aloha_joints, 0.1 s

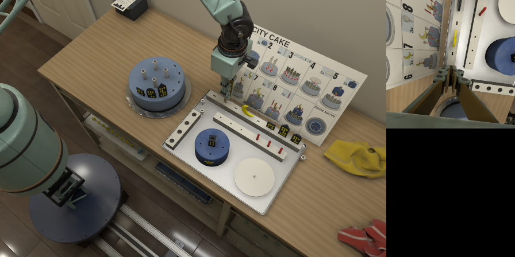R joints 42 48 103 0 29 48, 611 -523 104, 1 0 -100, -100 1 -1, 4. Torso joints 220. Base. Camera 18 -824 1044, 37 30 -88, 58 -81 -3
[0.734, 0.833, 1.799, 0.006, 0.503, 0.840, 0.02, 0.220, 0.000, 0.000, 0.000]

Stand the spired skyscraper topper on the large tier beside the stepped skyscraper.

[0.726, 0.774, 1.825, 0.008, 0.546, 0.724, 0.03, 0.220, 0.000, 0.000, 0.000]
